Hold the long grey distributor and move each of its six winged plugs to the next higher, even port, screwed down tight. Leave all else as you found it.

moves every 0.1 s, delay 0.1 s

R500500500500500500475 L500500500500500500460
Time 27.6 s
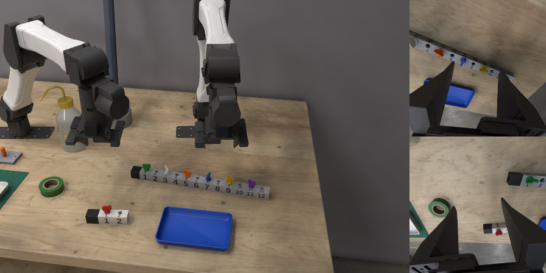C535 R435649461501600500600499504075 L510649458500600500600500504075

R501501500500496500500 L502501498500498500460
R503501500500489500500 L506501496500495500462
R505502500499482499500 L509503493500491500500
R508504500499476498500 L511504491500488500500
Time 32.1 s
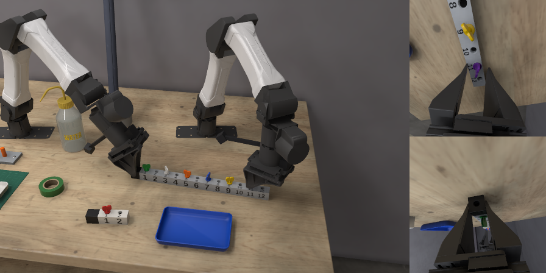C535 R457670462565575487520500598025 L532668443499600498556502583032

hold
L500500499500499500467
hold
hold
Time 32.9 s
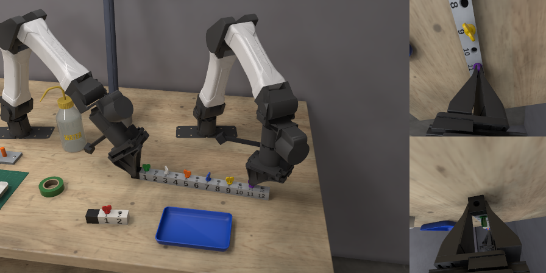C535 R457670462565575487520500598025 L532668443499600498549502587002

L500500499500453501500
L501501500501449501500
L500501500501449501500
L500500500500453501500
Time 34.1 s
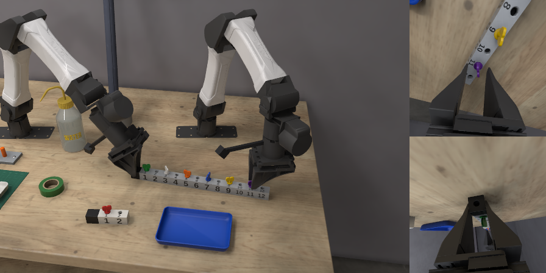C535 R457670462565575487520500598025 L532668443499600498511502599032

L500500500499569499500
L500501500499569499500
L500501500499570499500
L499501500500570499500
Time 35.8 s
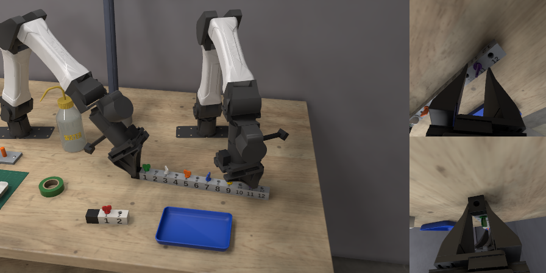C535 R457670462565575487520500598025 L532668443499600499538499408032

L499501500500473501500
L499501499500451501500
L499501499501437501500
L499501500501432501500
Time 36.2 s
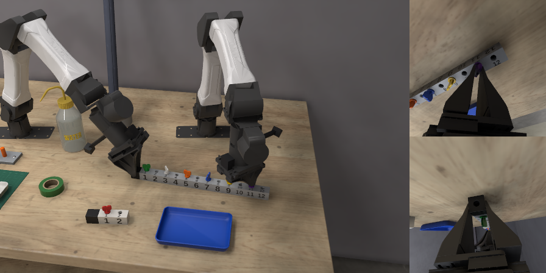C535 R457670462565575487520500598025 L532668443499600498565500424003

L499500499501431501500
L499500499501431502500
L499500499501431502500
L500500499501431501500
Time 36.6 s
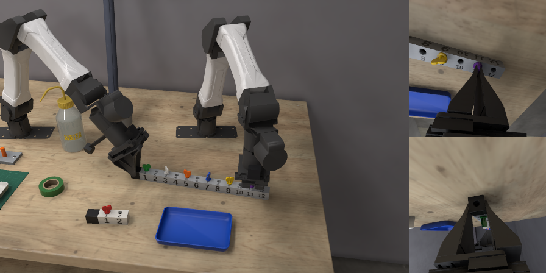C535 R457670462565575487520500598025 L532668443499600498599501512002

L500501499501431501500
L500501499500431501500
L501501500500431501500
L501501500501431502500
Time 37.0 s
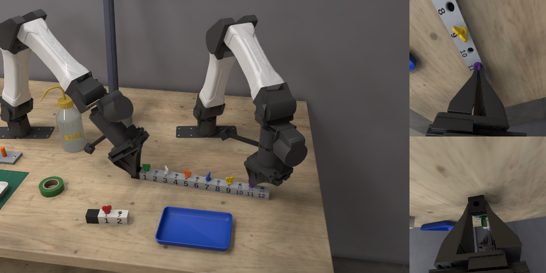C535 R457670462565575487520500598025 L532668443499600498553502585002

L500501500501432502500
L499501500501436501500
L499501500501456501500
L499502500500479501500
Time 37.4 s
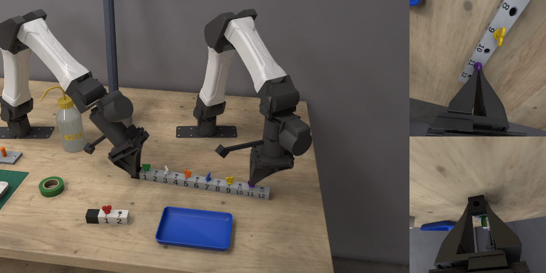C535 R457670462565575487520500598025 L532667443499600498472502596002

hold
L499502500500499500500
hold
L499502500500504500530
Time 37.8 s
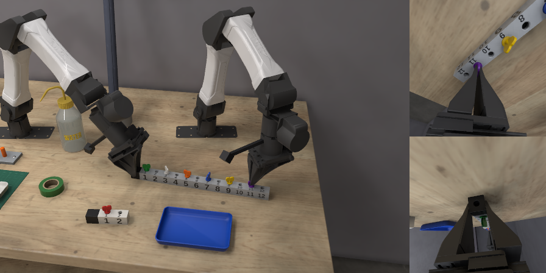C535 R457670462565575487520500598025 L532667443499600498463502593002

L500501500500525500500
L501501500500548499500
L501500500499564499500
L500501500499568499500
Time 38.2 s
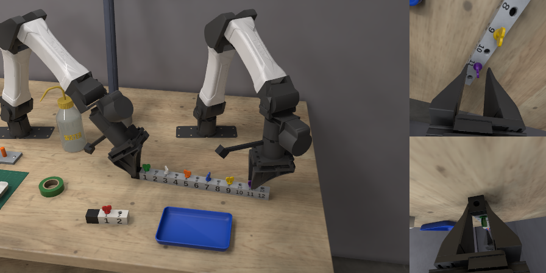C535 R457670462565575487520500598025 L532668443499600498512502599032

L500501500500569499500
L499501500500569499500
L499500500499569499500
L499500500499570499500
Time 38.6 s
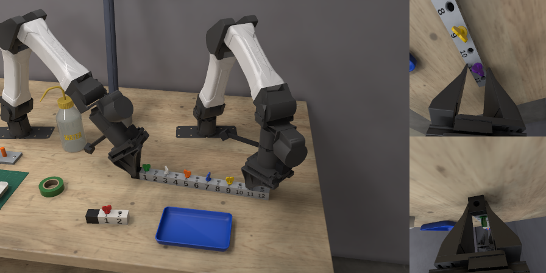C535 R457670462565575487520500598025 L532668443499600498585502553032

L499501500499569499500
L499501500499570499500
L499500501499569499500
L499500501499569499500
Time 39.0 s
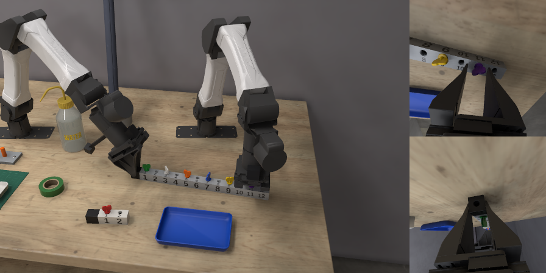C535 R457670462565575487520500598025 L531668443498600498594501466032

L500500501499568499500
L501500501499565499500
L500500500499545499500
hold
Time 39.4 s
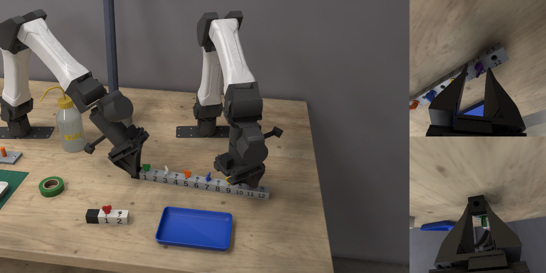C535 R457670462565575487520500598025 L531668444498600499542500409032

hold
L501499500500501500500
hold
hold
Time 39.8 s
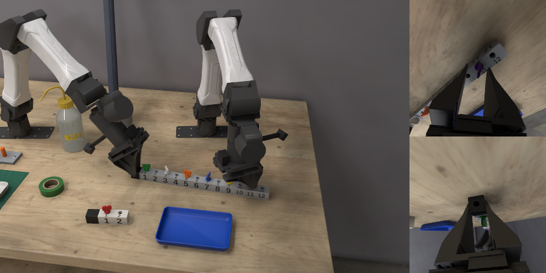C535 R457670462565575487520500598025 L531668444498600499538500407032

L501500499500498500468
L501500498500493500500
L500500498500473500500
L499501498501451501500
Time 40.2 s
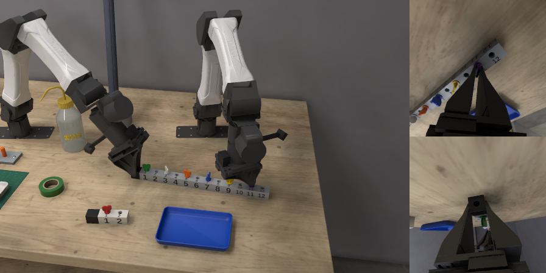C535 R457670462565575487520500598025 L532668443498600499543499410003

L499501498501436501500
L499500499501432501500
L500500499500432501500
L501501499500432501500
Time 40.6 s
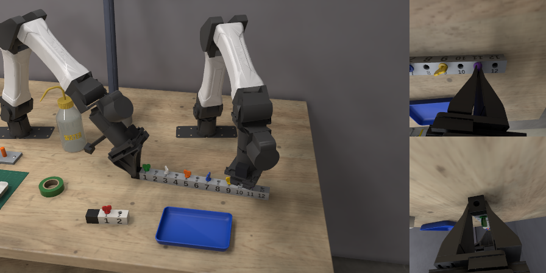C535 R457670462565575487520500598025 L532668443499600499598501479002

L501501499501432501500
L501501499501431502500
L501501499500431502500
L501501500501431501500
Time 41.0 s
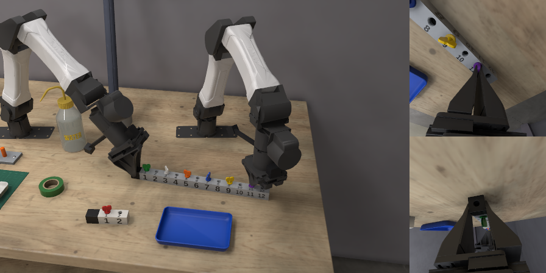C535 R457670462565575487520500598025 L532668443498600498578503562002

L501501500501431501500
L501501500501431501500
L500501500501431501500
L499501500501436501500
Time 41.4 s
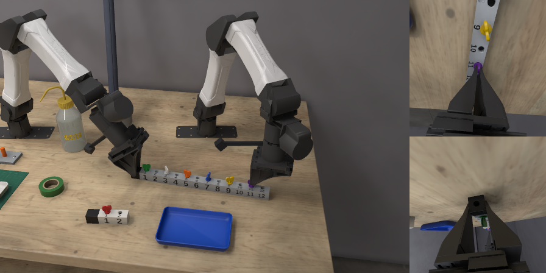C535 R457670462565575487520500598025 L532668443499600498512502599002

L499502500501456501500
hold
hold
L500502500500499500500
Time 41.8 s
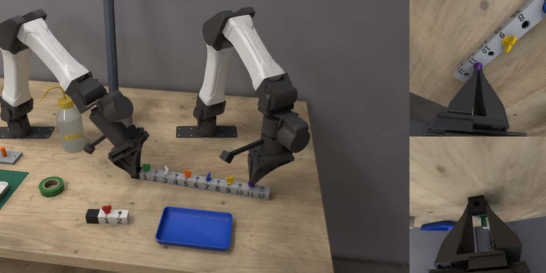C535 R457670462565575487520500598025 L532668443499600498463502593002

hold
L499502500500503500530
L500502500500524500500
L501501499500548499500
L502500499499564499500
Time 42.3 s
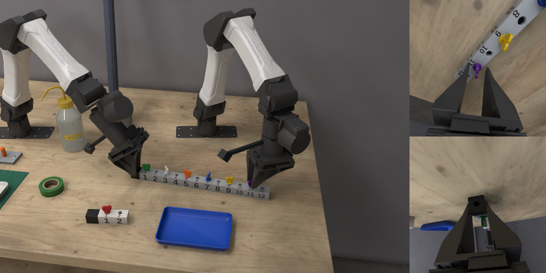C535 R457670462565575487520500598025 L532668443499600498490502599032

L500500499499569499500
L499500500499569499500
L499500499499569499500
L499500499499570499500
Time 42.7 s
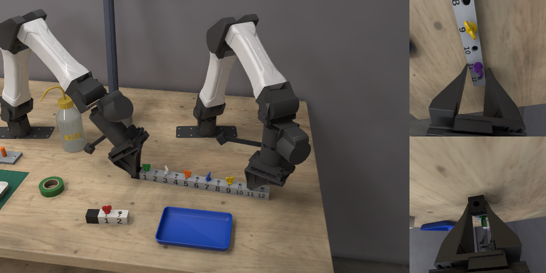C535 R457670462565575487520500598025 L532668443499600498571502571032

L499501500499570499500
L499501500499569499500
L498500501499569499500
L498500500499569499500
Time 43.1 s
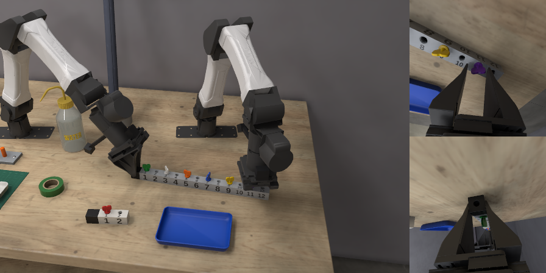C535 R457670462565575487520500598025 L532668443498600498599501488032

L498500500499569499500
L500500500499569499500
L500500500499566499500
L500500500499545499500
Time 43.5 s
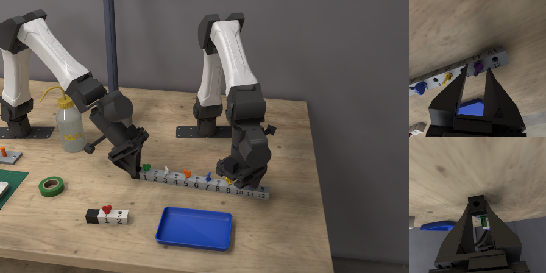C535 R457670462565575487520500598025 L531668443498600499554500416032

hold
hold
hold
L501499499500499500468
L500499499500493500500
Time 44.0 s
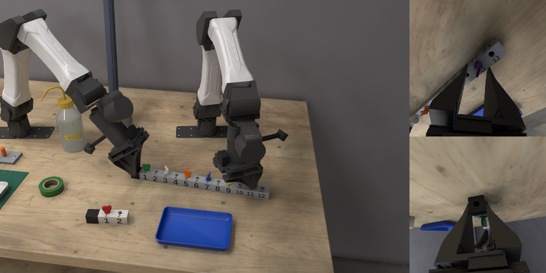C535 R457670462565575487520500598025 L531668443498600499538500407032

L500500498500473500500
L500501499501450501500
L499501498501436501500
L501500499501433501500
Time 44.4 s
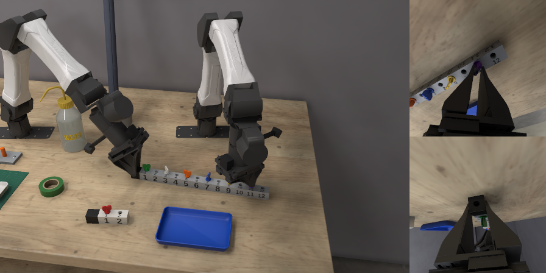C535 R457670462565575487520500598025 L531668443498600499572500431003

L501500499501431501500
L501500499501431501500
L501500500501431501500
L501500500501431501500
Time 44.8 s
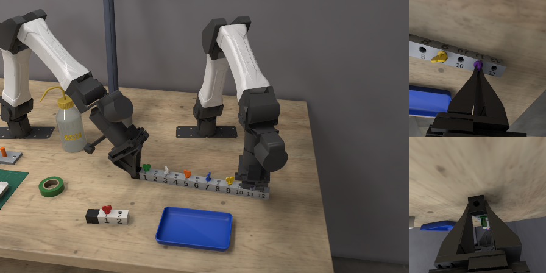C535 R457670462565575487520500598025 L532668442499600498599501511002

L500500500501431502500
L500500501501431502500
L500500502501431502500
L500500502501431502500
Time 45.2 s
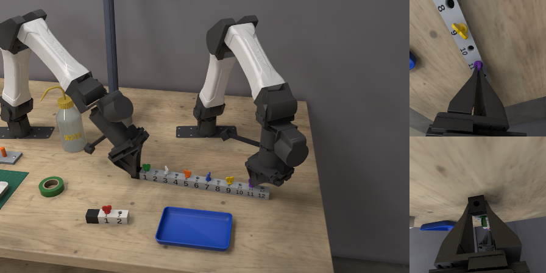C535 R457670462565575487520500598025 L532668442499600498563502578002

L499500501501431502500
L497500500501436502500
L497500500501456502500
L497501499500479501500
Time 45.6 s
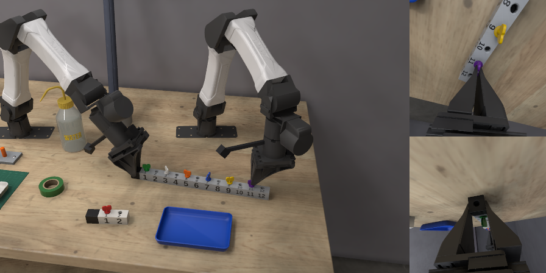C535 R457670462565575487520500598025 L533667443500600498472502596002

hold
hold
L498500499500525501530
L499500499499550501500
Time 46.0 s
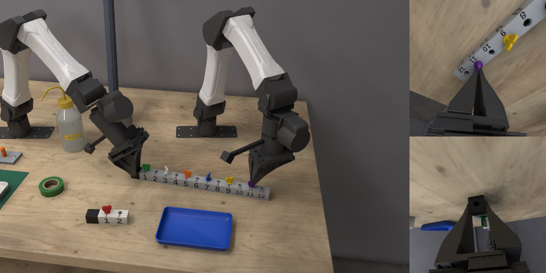C535 R457670462565575487520500598025 L533667443500600498465502594003

L499500499499565500500
L499500499499568499500
L499500499499570499500
L499501499499569499500
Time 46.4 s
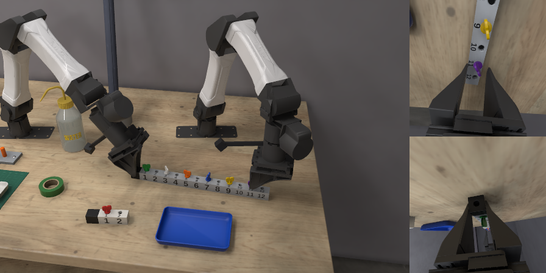C535 R457670462565575487520500598025 L532667442499600498544502590032

L499501500500569499500
L498500500500569499500
L498500500500570499500
L498500500499570499500
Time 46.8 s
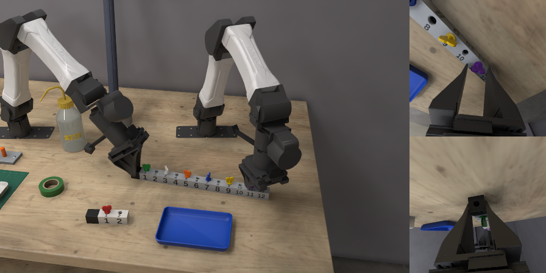C535 R457670462565575487520500598025 L532668442499600498598501522032

L498500500499569499500
L499500500499569499500
L501500500499569499500
L501500500499565499500
